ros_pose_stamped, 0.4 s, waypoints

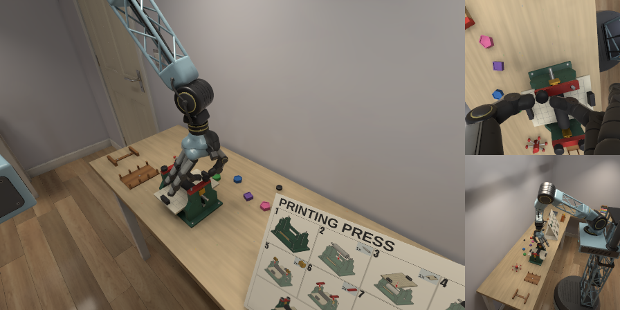R 574 -78 144, 0 0 -100, -90 44 0, 24, tips 0 -25 158, 30 122 160, 0 22 160, -30 119 162. Base. Camera 148 -519 640, 66 50 -56, 58 -81 -3
pose: {position: {x: 0.5738, y: -0.0777, z: 0.1445}, orientation: {x: -0.527, y: 0.850, z: -0.001, w: 0.000}}
gripper: {position: 0.0241}
thumb: {thumb_x: 0.0000, thumb_y: -0.0252, thumb_z: 0.1580}
index: {index_x: 0.0303, index_y: 0.1217, index_z: 0.1595}
middle: {middle_x: 0.0000, middle_y: 0.0221, middle_z: 0.1600}
ring: {ring_x: -0.0303, ring_y: 0.1191, ring_z: 0.1619}
base: {forward: 0.0000, left: 0.0000, turn_left: 0.000}

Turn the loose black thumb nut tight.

pose: {position: {x: 0.5722, y: -0.0789, z: 0.1445}, orientation: {x: -0.781, y: 0.624, z: -0.001, w: 0.000}}
gripper: {position: 0.0249}
thumb: {thumb_x: 0.0000, thumb_y: -0.0246, thumb_z: 0.1589}
index: {index_x: 0.0303, index_y: 0.1241, index_z: 0.1572}
middle: {middle_x: 0.0000, middle_y: 0.0218, middle_z: 0.1608}
ring: {ring_x: -0.0303, ring_y: 0.1240, ring_z: 0.1573}
base: {forward: 0.0003, left: 0.0000, turn_left: 0.000}
